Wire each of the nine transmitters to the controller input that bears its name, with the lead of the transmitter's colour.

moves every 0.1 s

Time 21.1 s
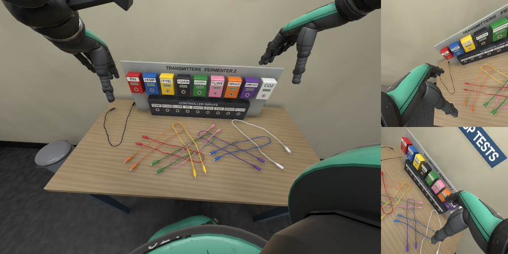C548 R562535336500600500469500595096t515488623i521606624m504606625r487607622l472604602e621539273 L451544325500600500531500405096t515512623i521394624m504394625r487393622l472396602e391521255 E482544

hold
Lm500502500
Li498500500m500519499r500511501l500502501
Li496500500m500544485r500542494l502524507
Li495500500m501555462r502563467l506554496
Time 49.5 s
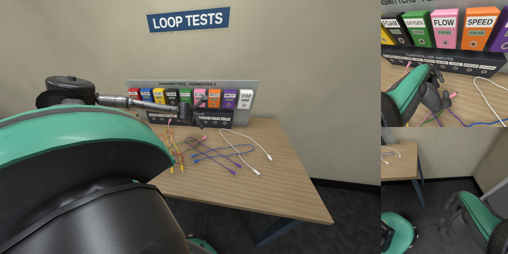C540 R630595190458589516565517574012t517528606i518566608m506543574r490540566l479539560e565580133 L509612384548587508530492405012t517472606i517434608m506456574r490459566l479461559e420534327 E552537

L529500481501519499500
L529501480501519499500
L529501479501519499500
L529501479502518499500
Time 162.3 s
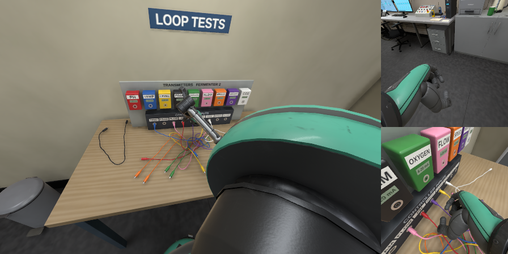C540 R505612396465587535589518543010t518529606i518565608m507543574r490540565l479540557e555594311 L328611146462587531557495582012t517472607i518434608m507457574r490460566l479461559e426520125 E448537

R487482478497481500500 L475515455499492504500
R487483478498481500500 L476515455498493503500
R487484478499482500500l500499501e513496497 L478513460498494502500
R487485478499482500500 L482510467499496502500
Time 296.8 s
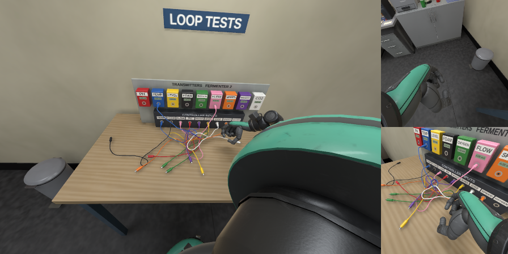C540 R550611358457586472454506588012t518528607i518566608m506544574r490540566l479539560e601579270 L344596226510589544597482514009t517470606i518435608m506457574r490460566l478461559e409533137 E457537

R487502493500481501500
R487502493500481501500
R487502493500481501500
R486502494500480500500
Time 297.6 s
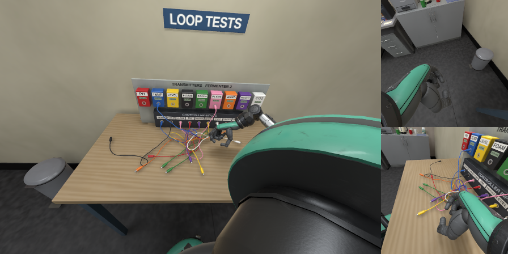C540 R539613352477585453413504550012t518528607i518566608m506544574r490540566l479539560e600575286 L344596226510589544597482514009t517470606i518435608m506457574r490460566l478461559e409533137 E457537

R484504495500481501500
R483505496500481501500
R482505497500481501500
R482506497500481501500
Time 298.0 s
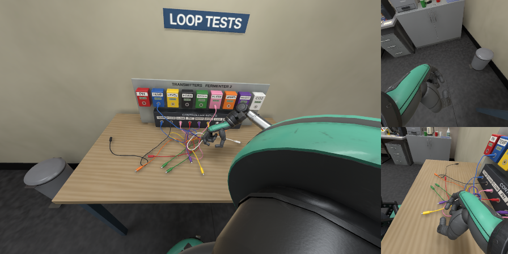C540 R532615350490585449403502523012t518528607i518566608m506544574r490540566l479539560e596573297 L344596226510589544597482514009t517470606i518435608m506457574r490460566l478461559e409533137 E457537

R481507496500481501500
R480507497500481501500
R480508498500481501500
R480509499500481501500
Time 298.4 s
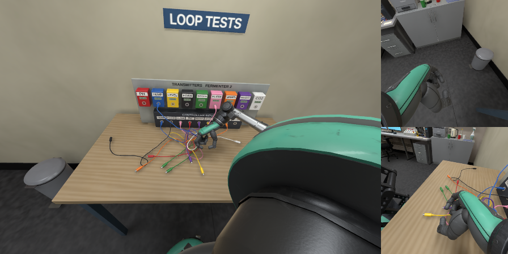C540 R526618349502585447400501499012t518528607i518566608m506544574r490540566l479539560e590571308 L344596226510589544597482514009t517470606i518435608m506457574r490460566l478461559e409533137 E457537

R478511499500481501500
R476513500500482500500
R474518501500489500500
R474521502
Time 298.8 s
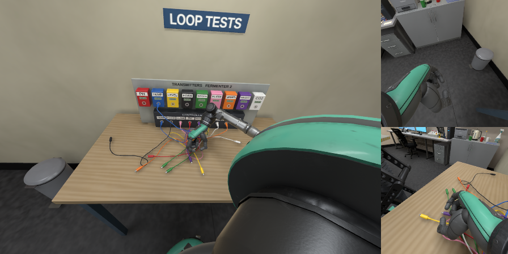C540 R515624349516585449404500471012t518528607i518566608m506544574r490540566l479539560e577575316 L344596226510589544597482514009t517470606i518435608m506457574r490460566l478461559e409533137 E457537

R481522502501499501500
R489518502
R496511501
hold
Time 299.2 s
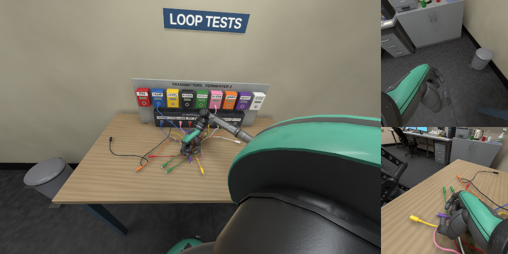C540 R510632349516585450405500470012t518528607i518566608m506544574r490540566l479539560e570579316 L344596226510589544597482514009t517470606i518435608m506457574r490460566l478461559e409533137 E457537

hold
hold
R497503496500497500500t500502499i500499499
R495506493501494500500t500504499i501496499m500500498r500500498l500500498
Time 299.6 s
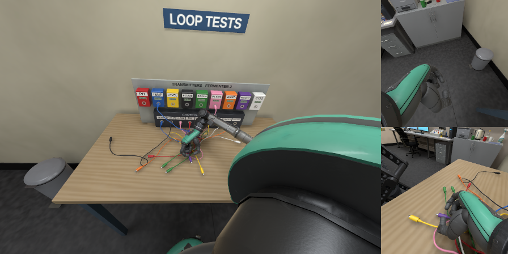C540 R509633348517585450405500468010t518529606i518565607m506544574r490540566l479539560e570580316 L344596226510589544597482514009t517470606i518435608m506457574r490460566l478461559e409533137 E457537

R495510493501494500500t500501500i500499500m501500500r499500500l501500500
R496512496500496500500t500502499i500498499m500500499r500500499l500500499
R498514498t500498501i500501501m500500501r500500501l500500501
R500514499i500501501
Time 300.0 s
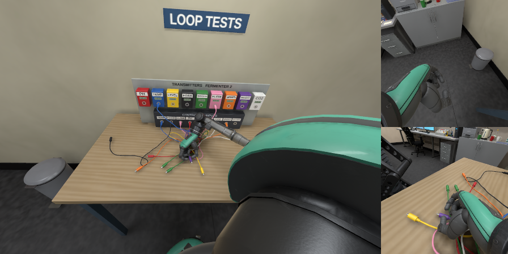C540 R508638347520585451407500463009t518530606i518564607m506543574r490540566l479539559e567581316 L344596226510589544597482514009t517470606i518435608m506457574r490460566l478461559e409533137 E457537

R500510500t500498501
R500506500
R500503500
hold
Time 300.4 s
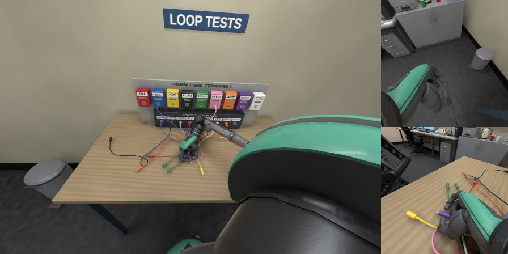C540 R508640347519585452407500463010t518529607i518565608m506543574r490540566l479539560e566582316 L344596226510589544597482514009t517470606i518435608m506457574r490460566l478461559e409533138 E457537

Rt499500500
Rt499505500i500495500
hold
Ri500495500
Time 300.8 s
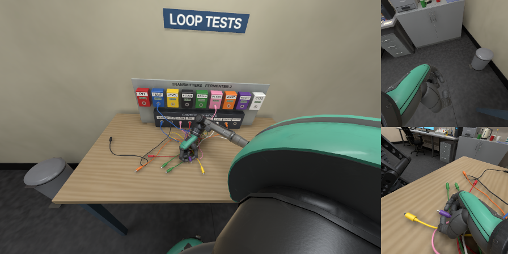C540 R508640347519585452407500463007t518531607i518562608m506543574r490540566l479539560e566582316 L344596226510589544597482514009t517470606i518435608m506457574r490460566l478461559e409533138 E457537

Ri501495500
Rt500498499i501495500
Ri501494500
Ri501494499
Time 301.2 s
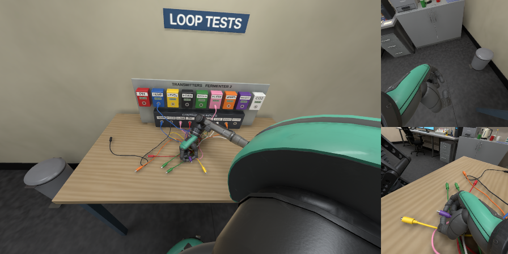C540 R508640347519586452407500463005t518530606i519555609m506543574r490540566l479539560e566582316 L344596226510589544597482514009t517470606i518435608m506457574r490460566l478461559e409533138 E457537

Rt500503499i500497498
Rt501512496i502492494m500500498r500501498l500500498
Rt501518492i503486490m500500497r500500497l501500497
Rt502519490i503484489m500500497r500500497
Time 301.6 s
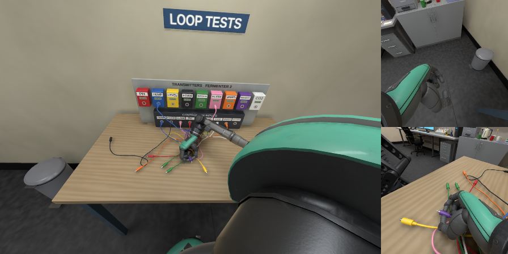C540 R508641347519585452407500463001t518533606i520554607m506544572r490540564l479539557e566582316 L344596226510589544597482514009t517470606i518435608m506457574r490460566l478461559e409533137 E457537

Rm500500497r500500497l501501497
Ri503484490m500500497r500500497
R501501500500500500500t501518490m500500497r500500497l500500498
Rm500500497r500500497l500500498
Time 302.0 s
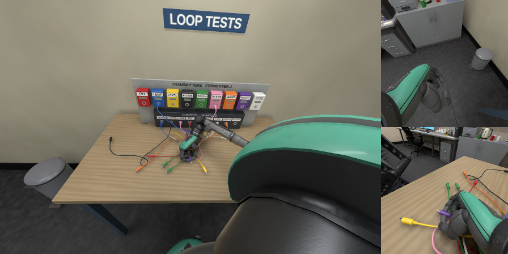C540 R508641347519585452407500463000t518534606i519554608m506544569r490540561l479540555e566582316 L344596226510589544597482514009t517470606i518435608m506457574r490460566l478461559e409533137 E457537

hold
R500500500i504483489m500500497r500501497l500501498
hold
Rm500500497l500501498
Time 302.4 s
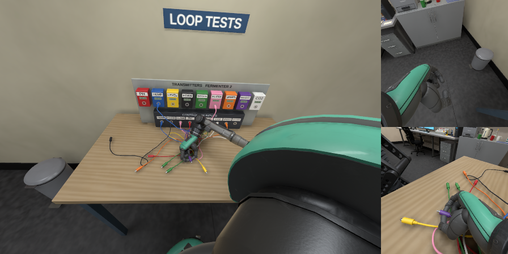C540 R508641347519586452407500463000t518534606i519555608m506544565r490541557l479541552e566582316 L344596226510589544597482514009t517470606i518435608m506457574r490460566l478461559e409533137 E457537

hold
Rm500501498r499501499l500501499
hold
R501497498
